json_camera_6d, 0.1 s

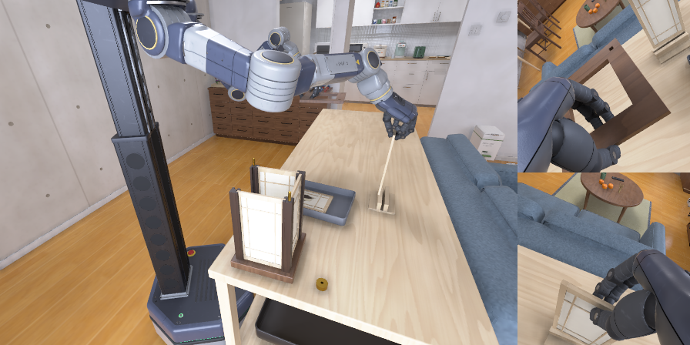R 402 -114 744, 17 70 70, 90 18 -39, 1, tips 16 38 124, 23 54 125, 6 53 125, -10 42 57, -22 41 51. L 190 -299 983, 6 88 46, -93 -11 34, 24, tips 15 -26 124, 24 -66 125, 5 -65 125, -10 -43 56, -22 -41 51. Base. Camera 512, -3 -88 -47
{"right": {"position": [0.402, -0.114, 0.744], "rotation": [0.396, -0.693, 0.602, 0.903, 0.175, -0.393], "gripper": 0.001, "thumb": [0.016, 0.038, 0.124], "index": [0.023, 0.054, 0.125], "middle": [0.006, 0.053, 0.125], "ring": [-0.010, 0.042, 0.057], "little": [-0.022, 0.041, 0.051]}, "left": {"position": [0.190, -0.299, 0.983], "rotation": [-0.350, 0.454, -0.819, -0.935, -0.112, 0.338], "gripper": 0.024, "thumb": [0.015, -0.026, 0.124], "index": [0.024, -0.066, 0.125], "middle": [0.005, -0.065, 0.125], "ring": [-0.010, -0.043, 0.056], "little": [-0.022, -0.041, 0.051]}, "base": [0.000, 0.000, 0.000]}

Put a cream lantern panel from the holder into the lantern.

{"right": {"position": [0.384, -0.148, 0.727], "rotation": [0.383, -0.694, 0.610, 0.909, 0.165, -0.382], "gripper": 0.000, "thumb": [0.017, 0.054, 0.118], "index": [0.022, 0.048, 0.122], "middle": [0.006, 0.044, 0.121], "ring": [-0.011, 0.042, 0.057], "little": [-0.021, 0.041, 0.051]}, "left": {"position": [0.189, -0.300, 0.983], "rotation": [-0.350, 0.455, -0.819, -0.934, -0.109, 0.339], "gripper": 0.009, "thumb": [0.015, -0.051, 0.116], "index": [0.023, -0.055, 0.121], "middle": [0.006, -0.050, 0.119], "ring": [-0.010, -0.042, 0.056], "little": [-0.022, -0.041, 0.050]}, "base": [0.000, 0.000, 0.000]}
